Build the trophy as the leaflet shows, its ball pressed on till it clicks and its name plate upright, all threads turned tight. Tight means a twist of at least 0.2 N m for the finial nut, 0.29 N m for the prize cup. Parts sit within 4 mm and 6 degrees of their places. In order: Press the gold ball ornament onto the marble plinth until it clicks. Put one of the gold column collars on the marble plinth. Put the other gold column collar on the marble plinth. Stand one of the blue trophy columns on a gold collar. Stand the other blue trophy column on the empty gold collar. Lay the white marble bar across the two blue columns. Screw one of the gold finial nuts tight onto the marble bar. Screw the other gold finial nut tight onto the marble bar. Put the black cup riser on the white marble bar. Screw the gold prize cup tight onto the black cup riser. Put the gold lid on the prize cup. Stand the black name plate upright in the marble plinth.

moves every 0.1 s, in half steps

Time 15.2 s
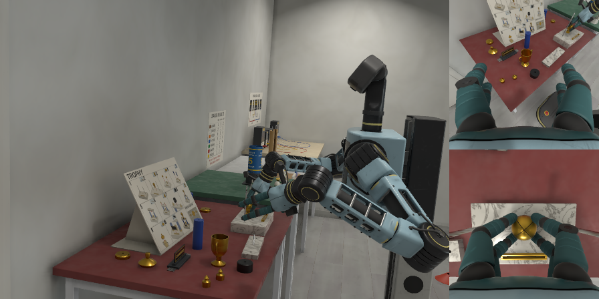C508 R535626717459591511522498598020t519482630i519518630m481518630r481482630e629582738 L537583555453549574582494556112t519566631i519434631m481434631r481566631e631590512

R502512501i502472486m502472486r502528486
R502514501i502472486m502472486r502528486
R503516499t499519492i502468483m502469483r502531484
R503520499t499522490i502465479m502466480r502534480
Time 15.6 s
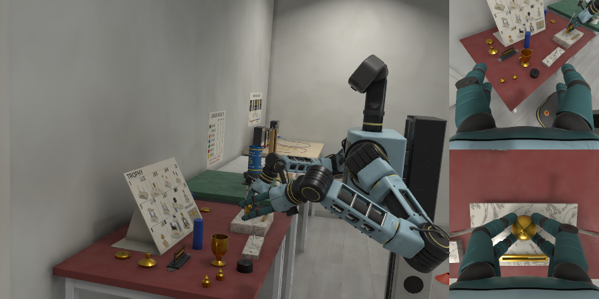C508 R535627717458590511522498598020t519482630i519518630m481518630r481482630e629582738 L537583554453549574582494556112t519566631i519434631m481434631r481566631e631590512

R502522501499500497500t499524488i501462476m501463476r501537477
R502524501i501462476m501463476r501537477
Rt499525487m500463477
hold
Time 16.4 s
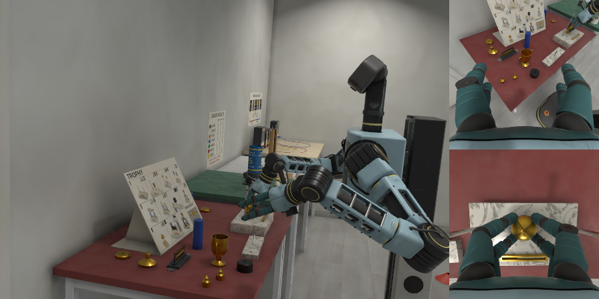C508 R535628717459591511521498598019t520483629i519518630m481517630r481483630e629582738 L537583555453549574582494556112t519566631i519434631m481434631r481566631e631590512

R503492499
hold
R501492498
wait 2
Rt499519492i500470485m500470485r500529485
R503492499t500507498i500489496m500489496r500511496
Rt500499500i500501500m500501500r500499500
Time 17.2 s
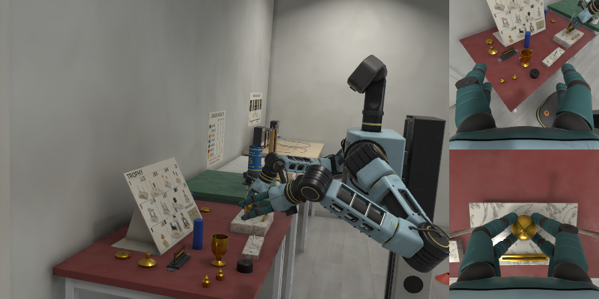C508 R535627717460591510522498598020t520483630i519518631m481518631r481482630e629582738 L537583555453549573582494556112t519566631i519434631m481434631r481566631e631590512

Rt500497500i500503500m500503500r500497500
Rt500496500i500505500m500504500r500496500
Rt499482501i500518500m500518500r500483500
Rt499481501i500518500m500521499r500479500
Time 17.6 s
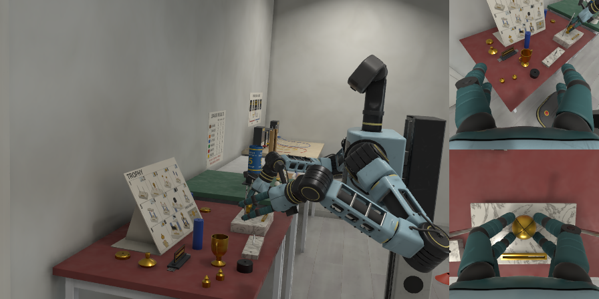C508 R535626717459591511522498598032t520476630i519525631m481524631r481476631e629582738 L537583555453549574582494556112t519566631i519434631m481434631r481566631e631590512

Rt499486501i500514500m500517500r500483500
Ri500506500m500507500r500493500
Rm500501500
R503498499m500498500r500501500
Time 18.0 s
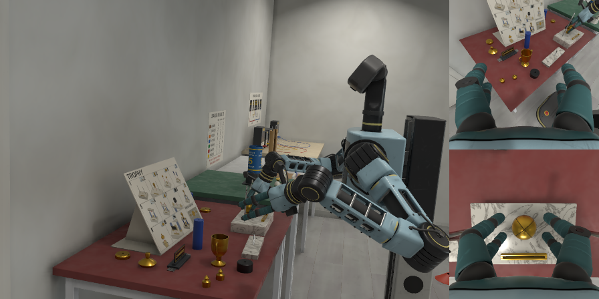C508 R535626717459591511522498598059t519462631i519538631m481540631r481461631e629582738 L537583555453549574582494556112t519566631i519434631m481434631r481566631e631590512

R508486498r500501500
R514470497
R526446493500498500500
R536424492e517448522
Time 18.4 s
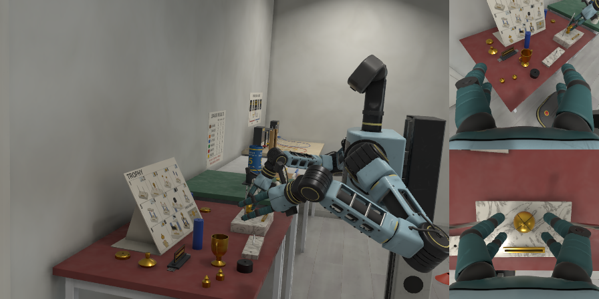C508 R538620716459591510521498598060t519462631i519538631m481538631r481461631e630580739 L537583555453549574582494556112t519566631i519434631m481434631r481566631e631590512

R543404491504494498500
R544390494507492497500
R531386503509486496500
R513392513510482495500
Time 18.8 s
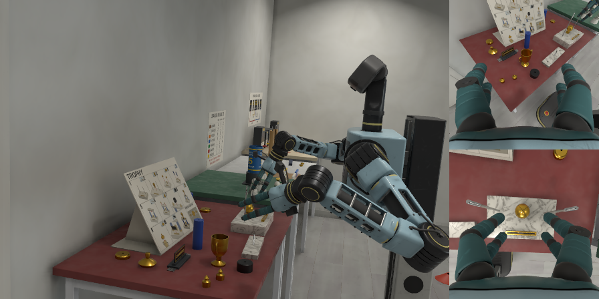C508 R544602716459591512516494599060t519462631i519538631m481538631r481461631e633569743 L537583555453549574582494556112t519566631i519434631m481434631r481566631e631590512

R480410525510480492500
R446428534510478492500
R414448541505480496500
R395462541501484498500
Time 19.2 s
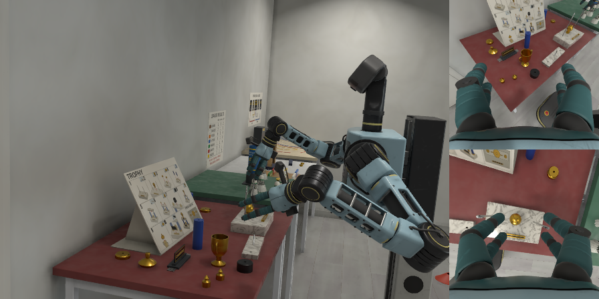C508 R534590722462592511503490599060t519462631i519538631m481538631r481461631e622571742 L537583555453549573582494557112t519566631i519434631m481434631r481566631e631590512

R384474539494490501500
R381482537490494505500
R382494538486496508500
R390506537486498508500
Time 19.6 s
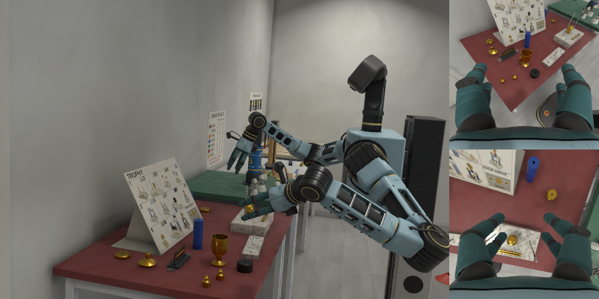C508 R513588728460592502499497600060t519462631i519538631m481538631r481461631e604573736 L537583555453549573582494557112t519566631i519434631m481434631r481566631e631590512

R410516531489498507500
R433518524491500506500
R463514515497500505500
R483506508
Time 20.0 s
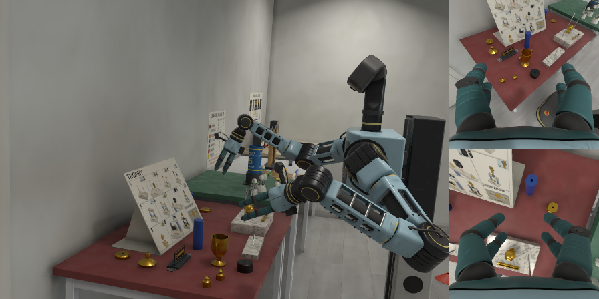C508 R502590732459591497498502600060t519462631i519538631m481538631r481461631e595572731 L537583555453549573582494557112t519566631i519434631m481434631r481566631e632590512

hold
hold
hold
hold
B506494499
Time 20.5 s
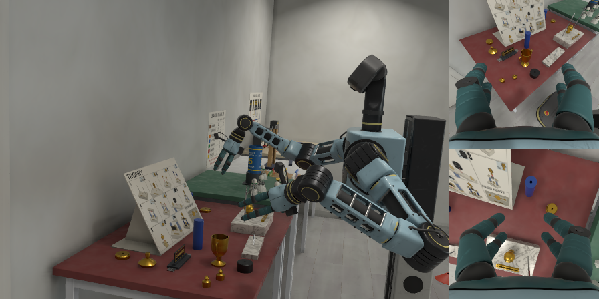C508 R502590732458591497498502600060t519462631i519538631m481538631r481461631e594572731 L537583555453549574582494556112t519566631i519434631m481434631r481566631e631590512

B516485498
B528475497
B536467497
B541462496
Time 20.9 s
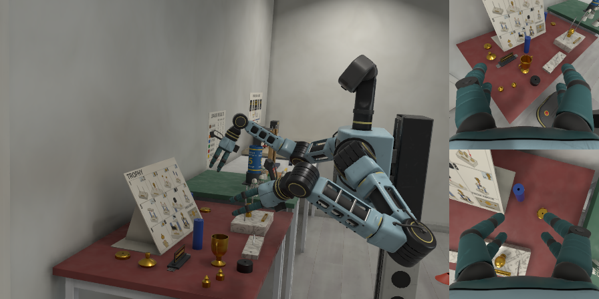C508 R495590744458591498499502600060t519462631i519538631m481538631r481461631e587572743 L529583567453549574583494556112t519566631i519434631m481434631r481566631e622590524

B541461496
B538464496
R506494494 B532470497
B523479497
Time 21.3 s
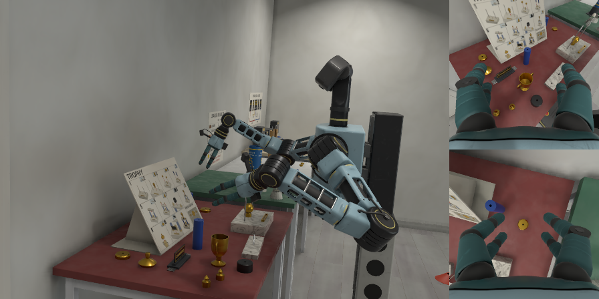C508 R483591765458591498500502600060t519462631i519538631m481538631r481461631e576572762 L515583588454549574583494555112t519566631i519434631m481434631r481566631e609590543

B512489498
L505500492
hold
hold
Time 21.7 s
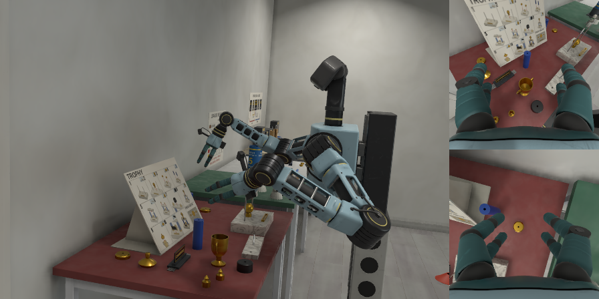C508 R482590768458591499500502600060t519462631i519538631m481538631r481461631e574572765 L513583590455549575584494555112t519566631i519434631m481434631r481566631e607590546

hold
hold
hold
hold
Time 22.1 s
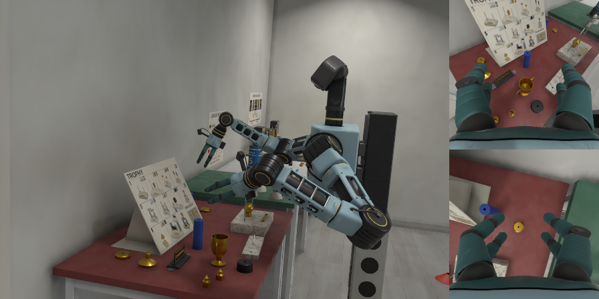C508 R481591768458591498500502600060t519462631i519538631m481538631r481461631e574572765 L513583591455549574584494555112t519566631i519434631m481434631r481566631e606590546

hold
hold
hold
L479512499501494498500t500492500i500509500m500509500r500491500
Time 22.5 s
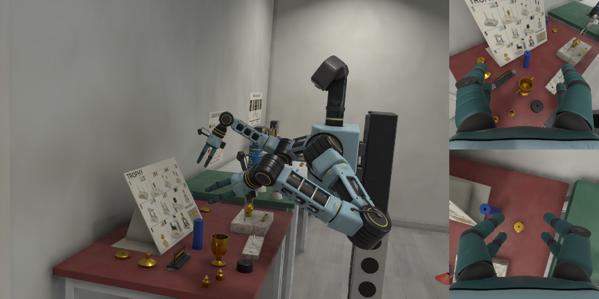C508 R481590768458591499500502600060t519462631i519538631m481538631r481461631e574572765 L513583590455549575584494555112t519566631i519434631m481434631r481566631e606590546

L454528498502488497500t500488500i500512500m500512500r500488500
L423546495503482495500t500488500i500512500m500512500r500488500
L401556493503478495500t500489500i500511500m500511500r500489500
L387562489503476495500t500489500i500511500m500511500r500489500
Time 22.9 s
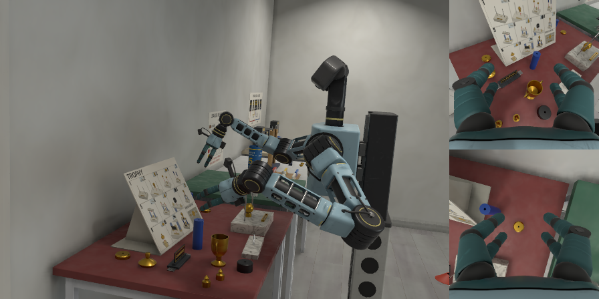C508 R481590768458591499500502600060t519462631i519538631m481538631r481461631e574572765 L501590590450549572579491561090t519553631i519447631m481447631r481553631e600589543

L381566487501476494500t500489500i500511500m500511500r500489500
L379566486500478496500t500489500i500511500m500511500r500489500e415480473
L378564488499480497500t500498500i500504500m500504500r500496500
L379564491498480499500t500488498i500519498m500519498r500481498
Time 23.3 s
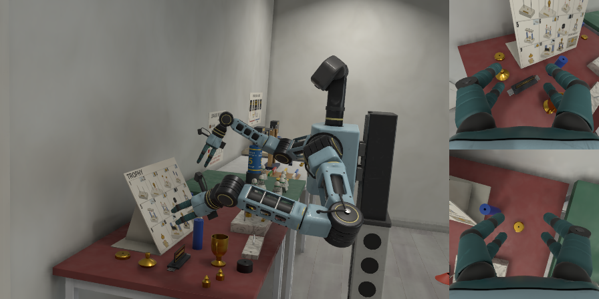C508 R481590768458591499501502600060t519462631i519538631m481538631r481461631e574572765 L480601588444550566571487570066t519541631i519458631m481458631r481542631e585586538

L378564495497480498500t500498500i500503500m500503500r500497500
L377564501495480497500t500486498i500519497m500519497r500481497
L378562507494478499500t500503500i500496500m500496500r500504500e394498523
L381562518491478499500t500503500e397518544
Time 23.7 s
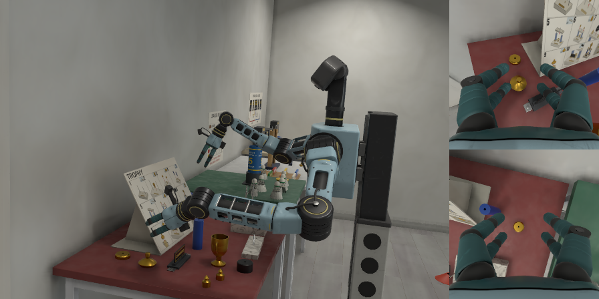C508 R481590768458591499501502600060t519462631i519538631m481538631r481461631e574572765 L458613587439552559563486577045t519532630i519471630m481471630r481529630e567584539

L384560531489478498500e399534564
L390558552487478499500
L397556570484478499500
L412550589482476498500
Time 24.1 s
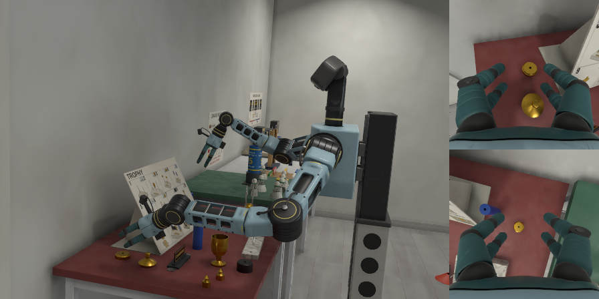C508 R481590768458591499501502600060t519462631i519538631m481538631r481461631e574572765 L438624594433557548553491584059t519538631i519462631m481462631r481537631e550590551

L427544598481478500500
L450532584483480501500
L470524559487486502500
L487512532
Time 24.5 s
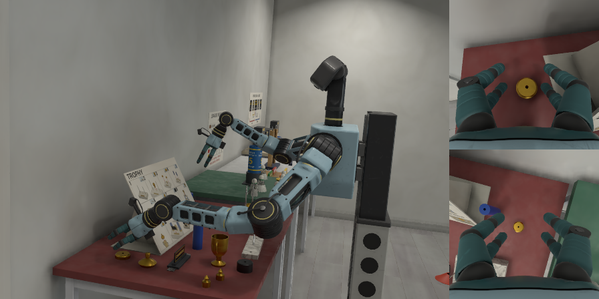C508 R481591768458591499501502600060t519462631i519538631m481538631r481461631e574572765 L428631608429561535543499590059t519538631i519462631m481462631r481538631e540593564

hold
L501500503499498502500
hold
hold
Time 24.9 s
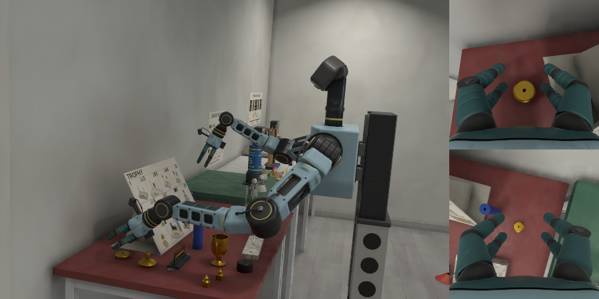C508 R481590768458591499500502600060t519462631i519538631m481538631r481461631e574572765 L427632609428562533542500591059t519538631i519462631m481462631r481538631e539594566

L502514501
L503528499
L503538499
L504540498
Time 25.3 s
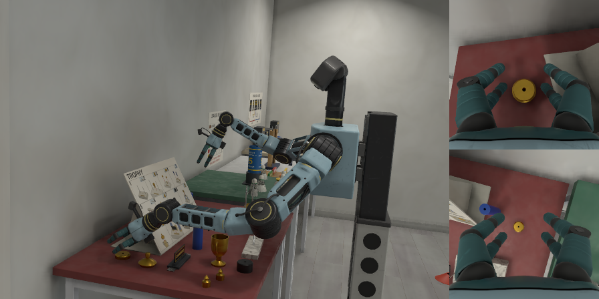C508 R481591768458591498500502600060t519462631i519538631m481538631r481461631e574572765 L427636609428561533542500591059t519538631i519462631m481462631r481538631e539595567

L503532499
L503524499
L503514499
hold
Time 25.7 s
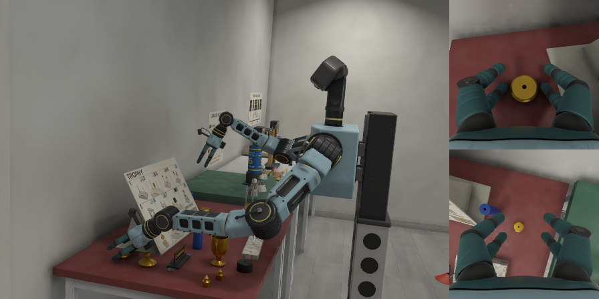C508 R481590768458591498500502600060t519462631i519538631m481538631r481461631e574572765 L427641609428561533542500591059t519538631i519462631m481462631r481538631e539596569

hold
hold
Lt500495500i500505500m500505500r500495500
hold
Lt500495500i500505500
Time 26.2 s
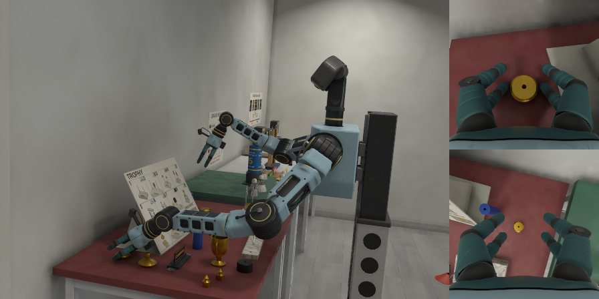C508 R481590768458591498500502600060t519462631i519538631m481538631r481461631e574572765 L427641609428561533541500591052t519534631i519466631m481465631r481536631e539596569

Lt500495500i500505500m500505500r500495500
L501502498i500504500m500505500r500495500
Lr500495500
Lm500502500r500498500
Lt500495499i500507499m500507499r500492499
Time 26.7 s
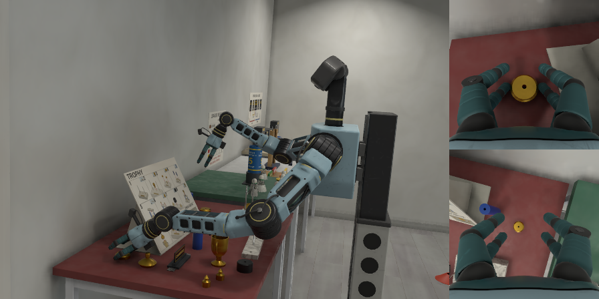C508 R481590768458591498500502600060t519462631i519538631m481538631r481461631e574572765 L427641609428561533541500591044t519530631i519470631m481468631r481533631e539596569

Lt500491498i500513497m500513497r500486497
Lt500490498i500516497m500517497r500483497
L501496498t500504501i500496501m500501501r500498501
L503484499t500507502m500500501r500498501
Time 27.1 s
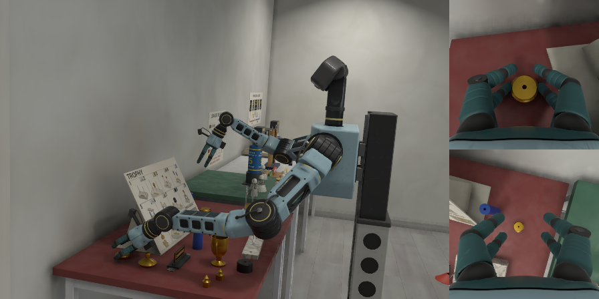C508 R481591768458591498500502600060t519462631i519538631m481538631r481461631e574572765 L427641609428561533541500591024t519522629i519481629m481470631r481531631e539596569

L498466492500506500500
L493448481500518500500r500497500e487476487
L489432465500536500500e476462482
L488414448500554500500m500503500r500497500e463448487
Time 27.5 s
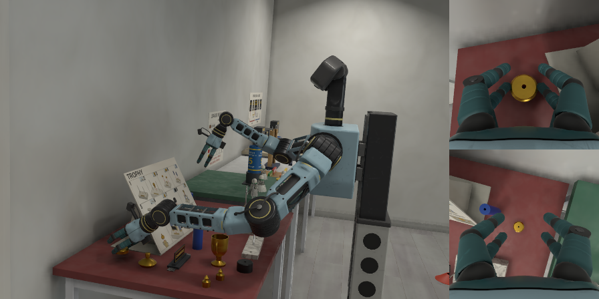C508 R481590768458591498500502600060t519462631i519538631m481538631r481461631e574572765 L426634607432562539549500587042t519529631i519471631m481469632r481531632e538592566

L502400452502564501500m500503499r500497499
L527392472503564502500m500504499r500496499
L554396503503558502500
L577406531502550501500
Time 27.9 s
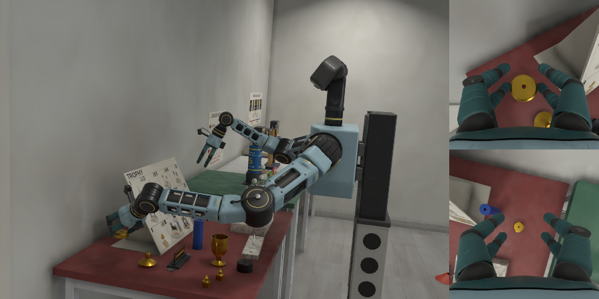C508 R481591768458591499500502600060t519462631i519538631m481538631r481461631e574572765 L429617602449561561577500564043t519529631i519471631m481469631r481530631e534584562

L590418551500542500500m500504499
L598432566500536500500m500505499
L600442574500532500500r500496499
L601450579501528498500
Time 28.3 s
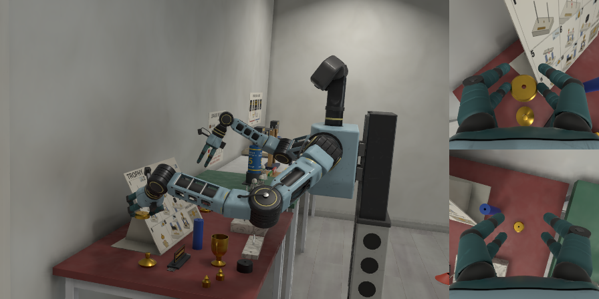C508 R481590768458591498500502600060t519462631i519538631m481538631r481461631e574572765 L445604612463561570589501546043t519529631i519471631m481469631r481531631e539583555

L600454581501524498500m500505499r500495499
L601458584501522498500
L601462588501520498500m500506499
L601466591501520498500e504508500
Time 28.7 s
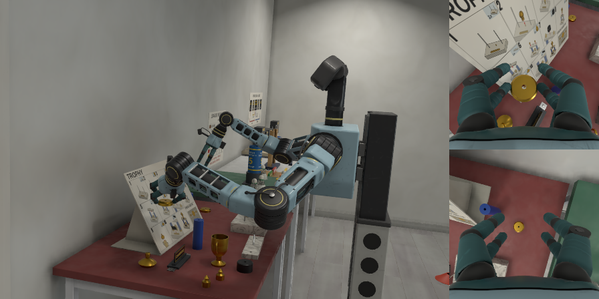C508 R481590768458591498500502600060t519462631i519538631m481538631r481461631e574572765 L462597627472561574594501534043t519529631i519471631m481469631r481531631e542582551

L601470591501520498500e499512509
L600472593501518498500r500494499
L600474593501518498500m500506499
L597476593501518498500
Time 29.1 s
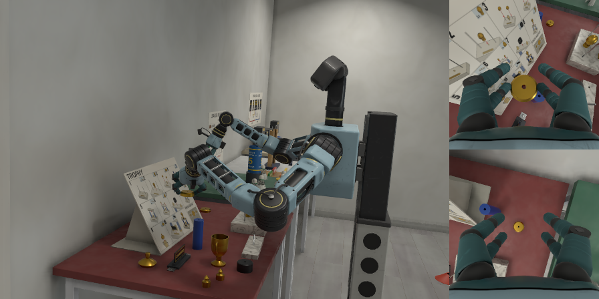C508 R481590768458591499500502600060t519462631i519538631m481538631r481461631e574572765 L478592643480562576597501524043t519529631i519471631m481469631r481530631e542584552

L596478595501518498500
L598480596501516498500m500507500
L598484596501516498500
L597486598500518500500m500507499r500493500
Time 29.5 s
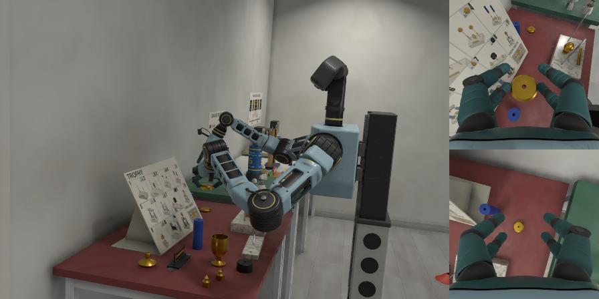C508 R481591768458591499500502600060t519462631i519538631m481538631r481461631e574572765 L495589660488562578599500515043t519529631i519471631m481470631r481530631e538586558

L595490597500518500500
L594492599500518500500
L592496597501518498500m500507499
L593500600503518499500r500492499e478524588
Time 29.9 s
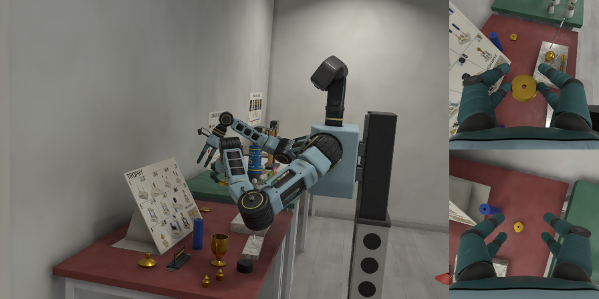C508 R481591768458591499501502600060t519462631i519538631m481538631r481461631e574572765 L510588677497562578600500504043t519529631i519471631m481470631r481531632e533589570

L591502599503518499500e482524593
L588506597502518501500m500508498r500492498e487520593
L577508588500518500500e491514586
L562508571500514500500
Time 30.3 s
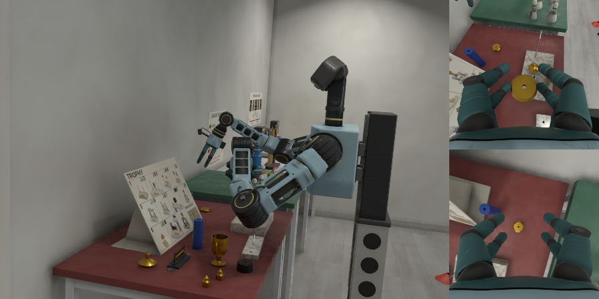C508 R481591769458591499501502600060t519462631i519538631m481538631r481461631e574572765 L525589695505562578600500493043t519529631i519471631m481470631r481530632e530593585

L543506548501510498500r500492498
hold
L510500506
hold
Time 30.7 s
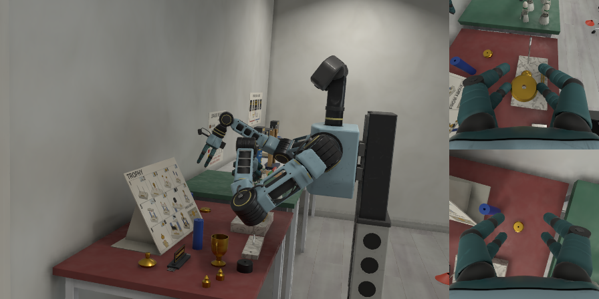C508 R481591769458591498500502600060t519462631i519538631m481538631r481461631e574572765 L530590701509562578599500489043t519529631i519471631m481470631r481530631e529593592

Lm500509498
hold
Lr500491498
hold
L502498497m500509499
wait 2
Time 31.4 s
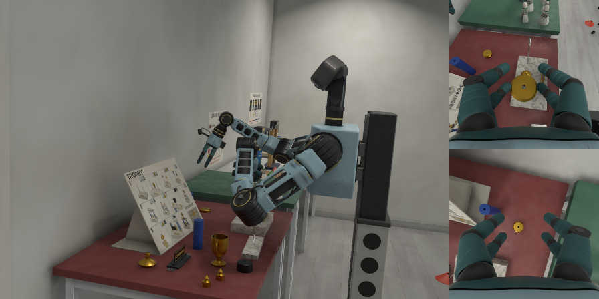C508 R481591769458591498500502600060t519462631i519538631m481538631r481461631e574572765 L531590701509562578599500489043t519529631i519471631m481470631r481530631e529593592

L502504497499500502500
L502508497
L502512497m500510498
L501512498
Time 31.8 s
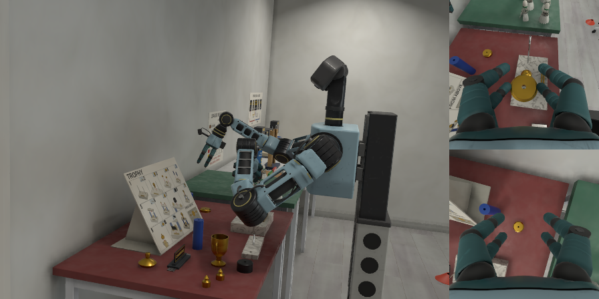C508 R481591769458591498500502600060t519462631i519538631m481538631r481461631e574572765 L531591701509562578599500489043t519529631i519471631m481470631r481530631e530594591

L501512498r500491498
L501512498
L502512497
L502512497m500511498
